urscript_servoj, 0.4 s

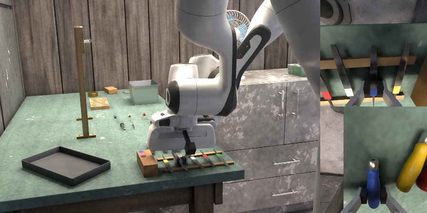R joints 27 37 2 106 4 32 52, 633 -35 18, 5 9 -99, 45 89 10, 21. L joints -14 26 32 133 -35 28 6, 543 179 16, 3 4 -100, 64 76 5, 11. Camera -42 993 424, 61 -76 -24, -78 -62 -3
servoj([0.4791, 0.6512, 0.0323, 1.8470, 0.0723, 0.5574, 0.9137]) # right
rq_move(188) # right
servoj([-0.2414, 0.4467, 0.5532, 2.3149, -0.6078, 0.4940, 0.1119]) # left
rq_move(219) # left

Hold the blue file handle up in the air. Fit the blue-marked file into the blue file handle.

servoj([0.4731, 0.6077, 0.0380, 1.8524, 0.0792, 0.5867, 0.9090]) # right
rq_move(255) # right
servoj([-0.2859, 0.3964, 0.6092, 2.3232, -0.5333, 0.5362, 0.0535]) # left
rq_move(255) # left
